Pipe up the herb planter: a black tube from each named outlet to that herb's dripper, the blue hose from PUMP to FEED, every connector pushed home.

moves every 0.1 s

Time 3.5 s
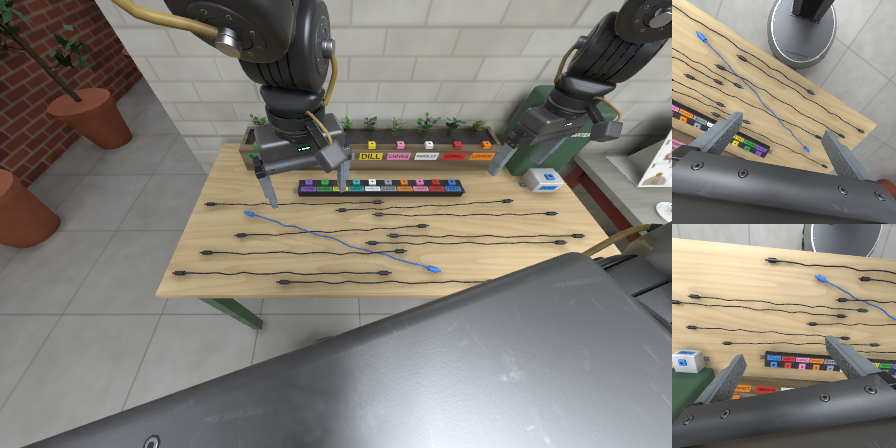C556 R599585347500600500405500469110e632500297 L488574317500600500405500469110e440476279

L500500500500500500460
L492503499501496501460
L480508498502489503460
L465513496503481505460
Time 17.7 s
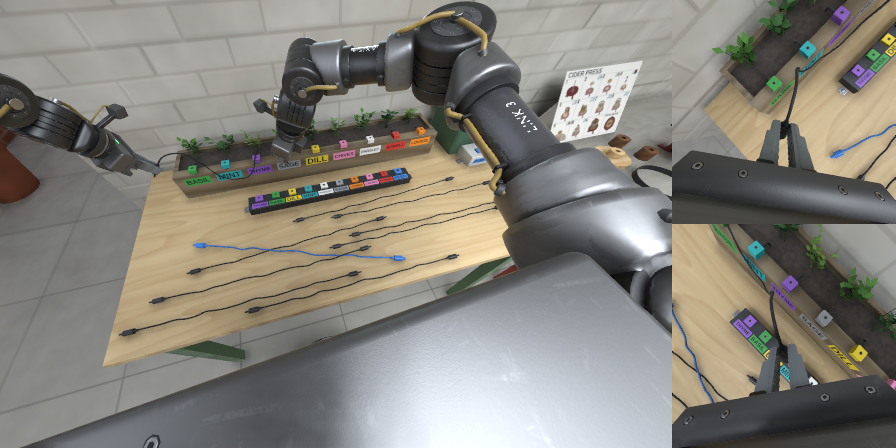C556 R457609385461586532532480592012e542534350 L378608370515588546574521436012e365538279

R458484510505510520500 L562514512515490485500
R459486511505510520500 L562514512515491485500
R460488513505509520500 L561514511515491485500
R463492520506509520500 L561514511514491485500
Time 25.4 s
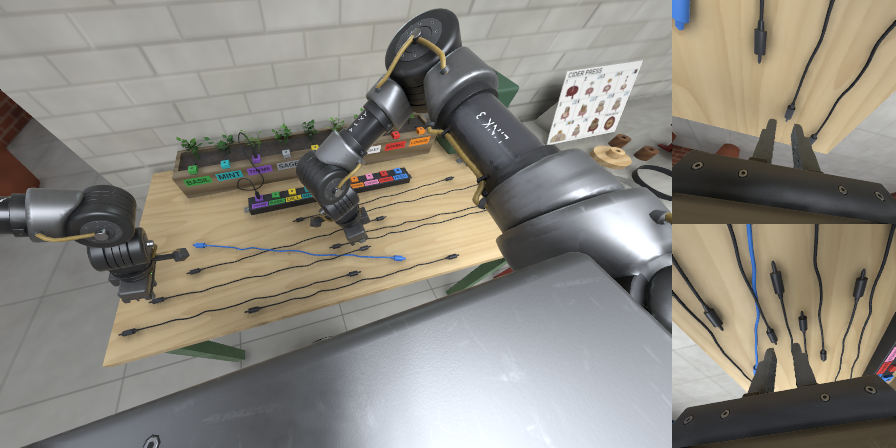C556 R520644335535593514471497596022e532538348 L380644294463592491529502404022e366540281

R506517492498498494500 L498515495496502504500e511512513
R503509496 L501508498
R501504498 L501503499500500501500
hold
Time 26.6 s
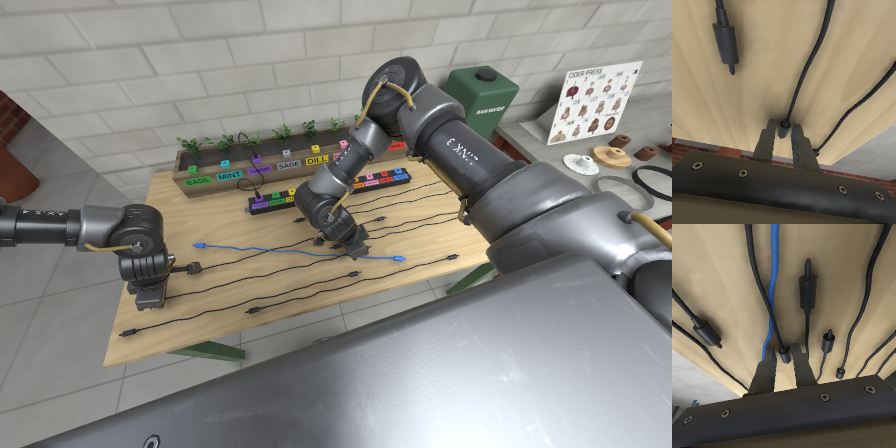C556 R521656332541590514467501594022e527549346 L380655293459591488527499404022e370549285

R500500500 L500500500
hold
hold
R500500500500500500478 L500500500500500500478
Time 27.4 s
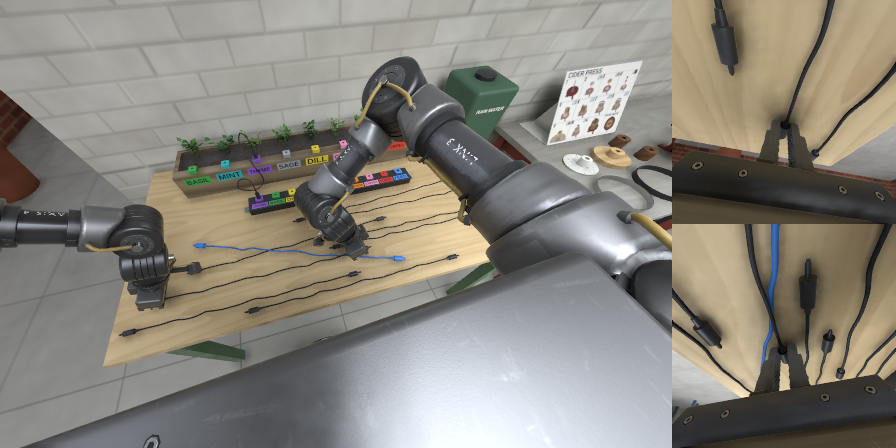C556 R521656332540590514467500594012e527549347 L379655293459591488527500404012e370549285

hold
R500498500500500501500 L500497500
R499487503501502504500 L501486503502498497500
R497474508502504508500 L502472508506496494500
R493464519503507514500 L506460521510493490500
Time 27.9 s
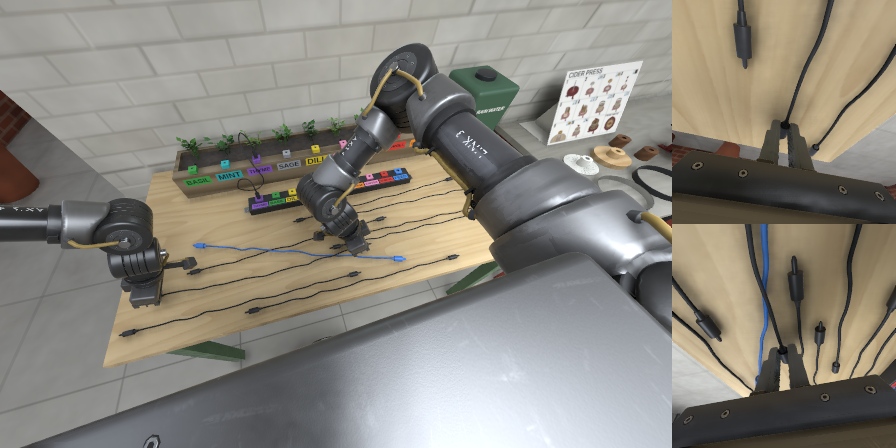C556 R521650334535592514470497595012e531543348 L380650294463593491530502404012e367544281

R489458532504510519500 L509454534514490486500
R486457540504512522500 L511452543516489484500
R485458543504512523500e563467500 L512454546516489483500e484474469
R484460546505512524500e559476496 L513458550517489483500
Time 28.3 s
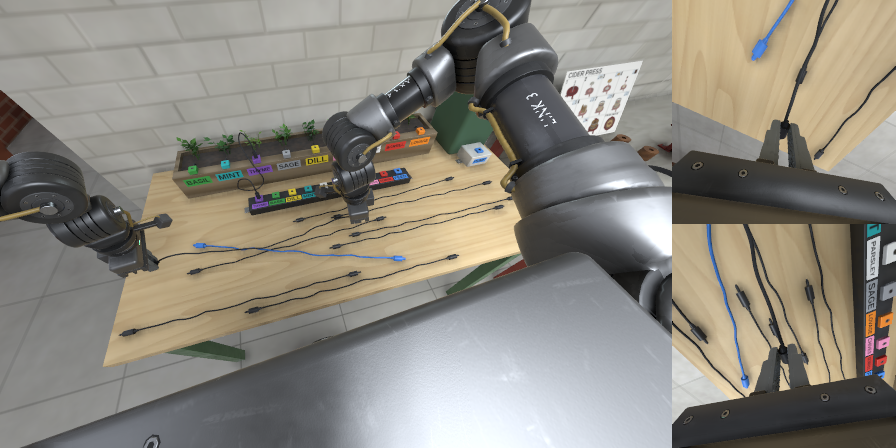C556 R515632350509598516488485598012e556527350 L384630311485599508546514412012e358530268

R482461549506513524500 L515462554517489483500
R480464551505513524500 L517468557517488483500
R480468553505512524500 L519473560517488482500
R479471555506513525500 L521477563518488482500
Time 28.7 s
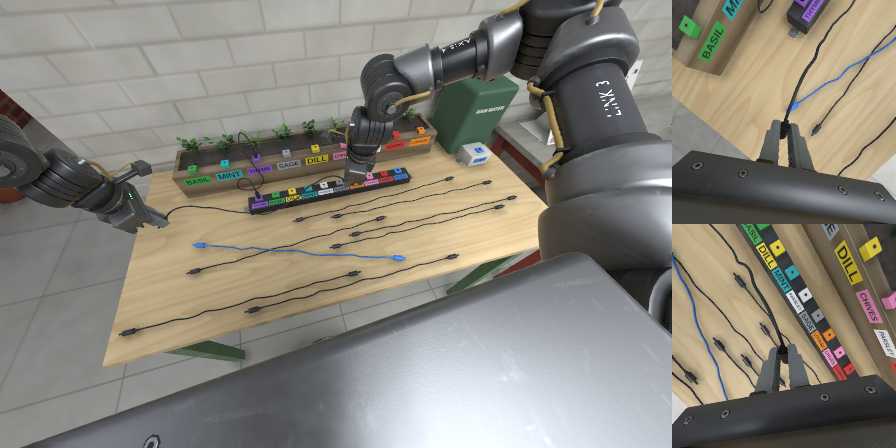C556 R506616371478595524513478597012e577524348 L391615335506595531564520426012e356529264

R478472556506513525500e528512497 L521480564518488482500
R475475555506513525500e518515499 L521482563518488483500
R471481551506513525500 L521482563519488482500
R462500533505513525500 L520484563518488482500e508522517
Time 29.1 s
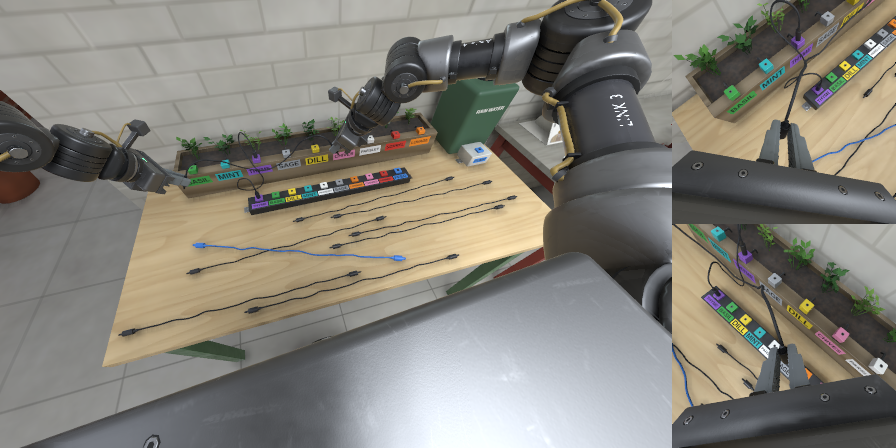C556 R498606392455581537537479591012e585531348 L399607359520582553579519442012e358536269

R454520514505513525500 L518487564518488483500e511524520
R455537495506512524500 L513495564518488483500
R463546484506511523500 L506506562517488483500
R476553481504511522500 L499523553515489485500
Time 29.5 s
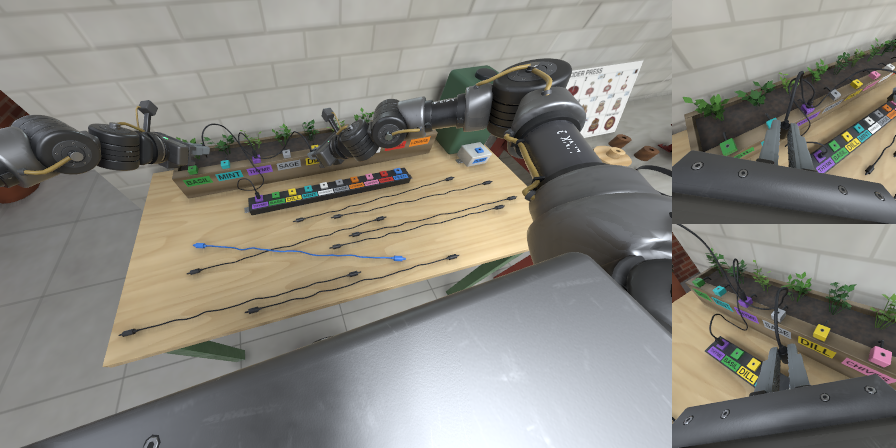C556 R479618396437556554560491580012e581554350 L405603389527557578592508462012e364549278

R487556484503510519500e494572490 L496537542514490487500
R496544490503506511500e493550491 L496537523509494492500
R499530492 L499529508
R499516494500500501500 L500517500
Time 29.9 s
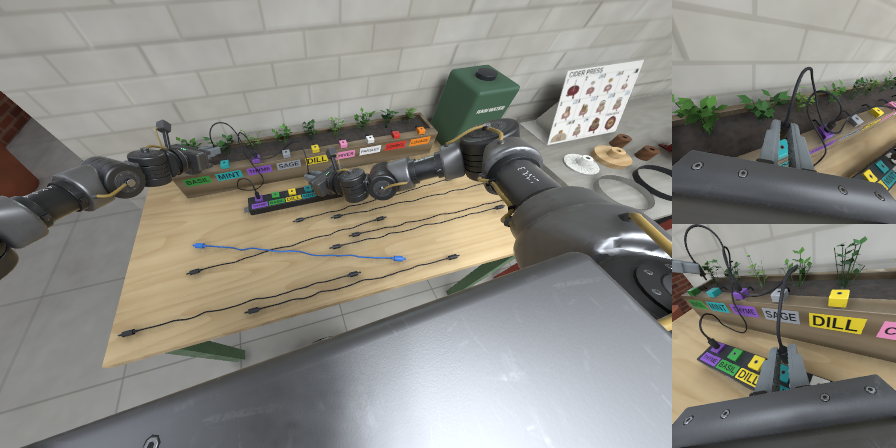C556 R476636392434542562568500573012e579575347 L403616401526542587596500471012e370565282

R499508496 L501509498
R500503498
L501502500
hold
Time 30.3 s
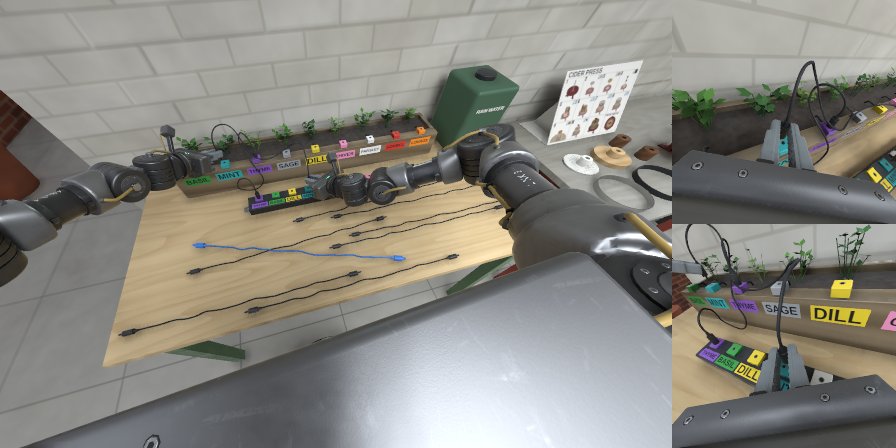C556 R476638391434543562568500573012e579576347 L403618401526542587596500471012e370567283

hold
hold
hold
R496502498 L503502499501500499500
R493504496 L505504498502500499500
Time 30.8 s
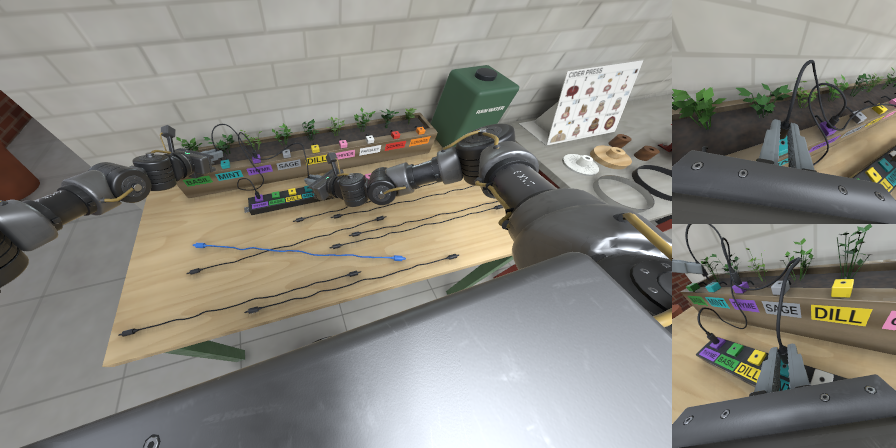C556 R475638391434543561568500573012e578577347 L404619401526542587596500471012e370567283

R495506497 L504506498
R498507499 L501507499
R501509500500499499500 L500510500499500500500
R501511501499499498500 L500513501497500501500
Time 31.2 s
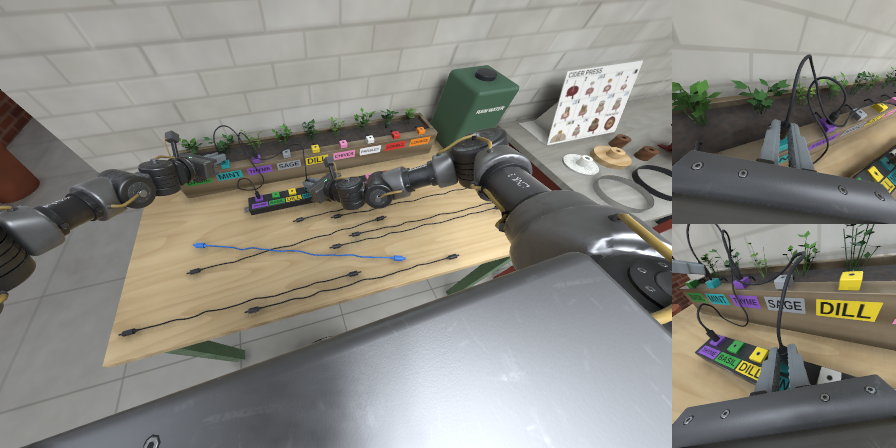C556 R474641390433543561568500574012e577579346 L405621401526541587596500471012e371570283

R501516501498500498500 L499519501496500501500
R500520501497500497500 L498525501495500501500
R500523501497500496500 L497529501494500501500
R500526502496500495500 L497533501493500501500
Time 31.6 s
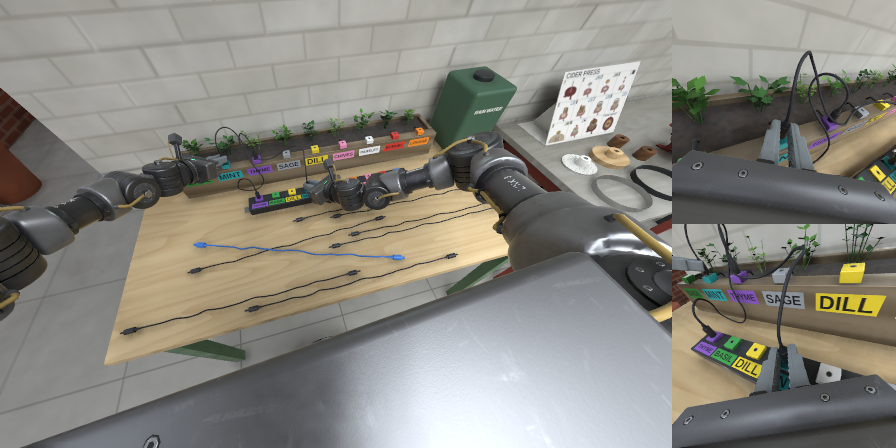C556 R473644392434543561568500573012e574581348 L404623403526541587596500471012e372572286

L497532501493500502500
R501523502
hold
R501523502496499495500
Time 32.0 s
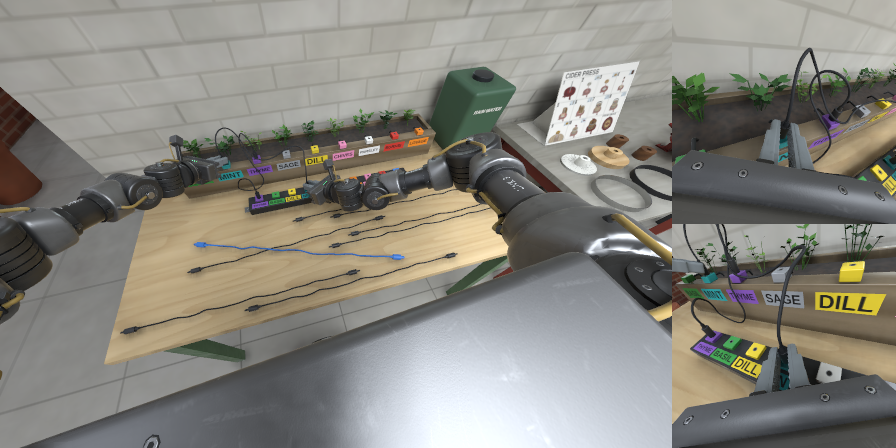C556 R473643393434543561568500573012e574581349 L404624403526541587596500471012e373573287

hold
hold
R500513501498500498500 L498516501496500501500
R500504500500500500500 L500505500499500500500
R499500500500500500500 L500500500500500500500
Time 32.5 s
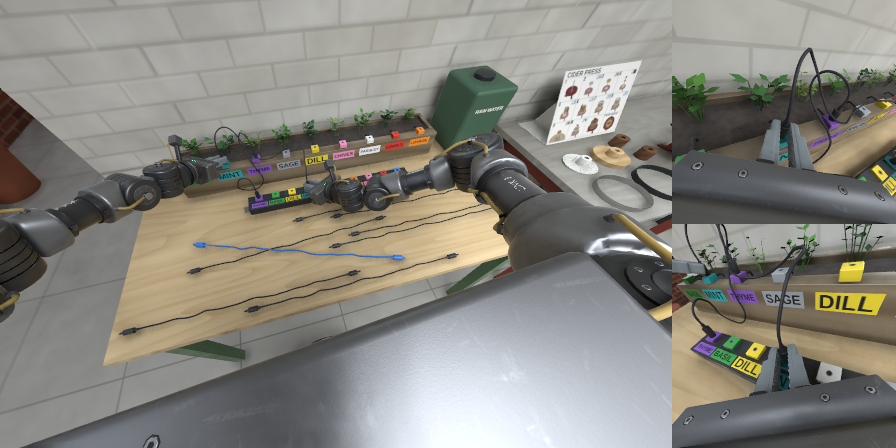C556 R474643391433542561568500573012e576581347 L404624402526541588596500471012e371572284

R499498499500500500500 L500497500500500500500
R499500500 L500500500
R499502500 L500503500499500500500
R499503500499500499500e497497501
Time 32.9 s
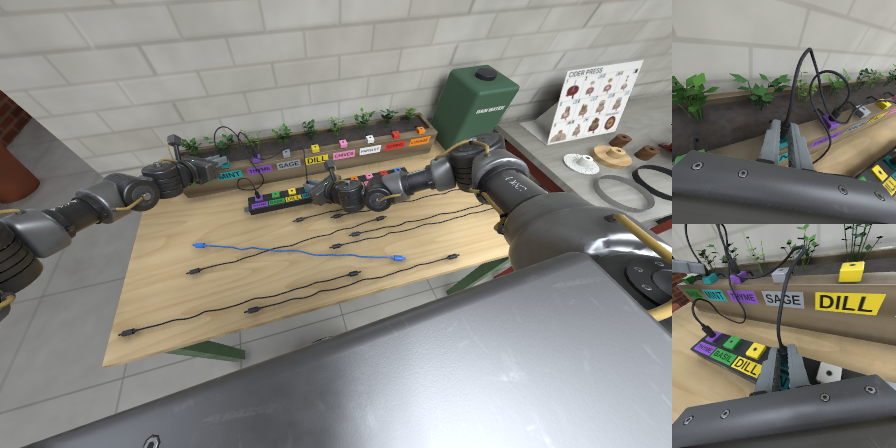C556 R474643390434542562568500573012e576581346 L405624401526541588596500471012e372572283

Re496496502
hold
R499503500500499500500
hold
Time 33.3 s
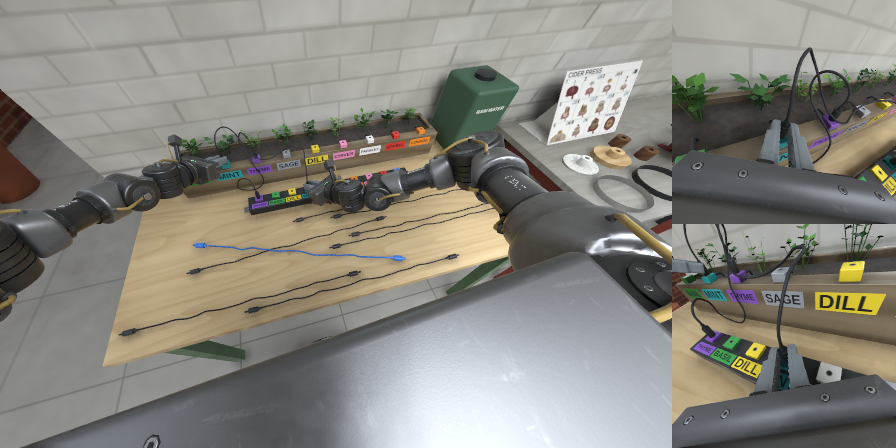C556 R474643390434543561568500573012e576580346 L405624401526541588596500472012e372572283

hold
R500500501500500500500
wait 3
R499501500500500500510 L500503500499500500510
hold
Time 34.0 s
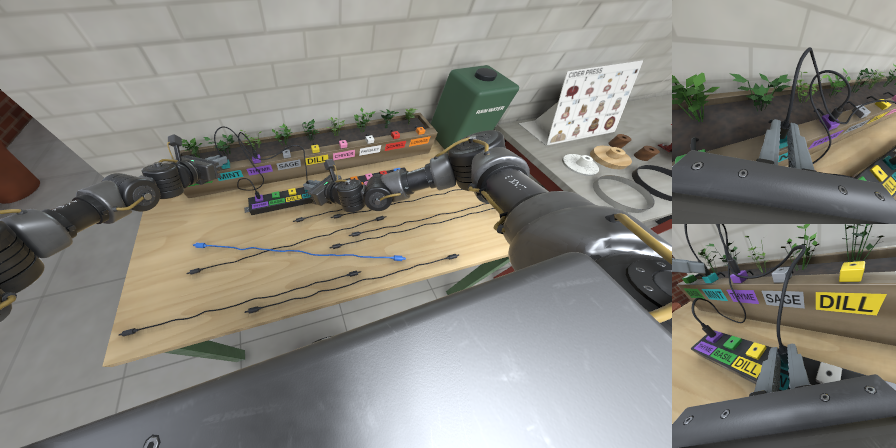C556 R474643390433543561568500574012e576580346 L405624401526541587596500471015e372572283

hold
hold
R501500500 L499499499
R506497495 L497495489499501502500
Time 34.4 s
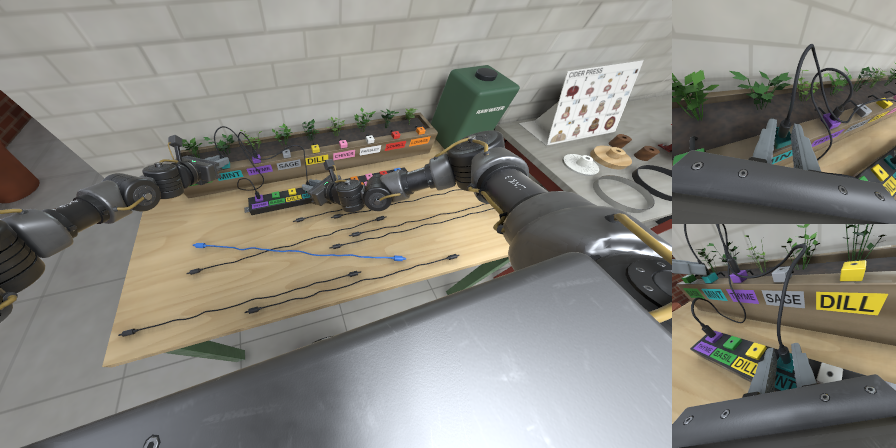C556 R474643390433543561568500574022e576580346 L405624400526541587596500471022e372572283

R511494489500499499500 L493489476497502503500
R517490481498496492500 L488481462493505507500
R522487475496492483500 L485477450487509513500
R524486471495489478500 L484476443484511516500
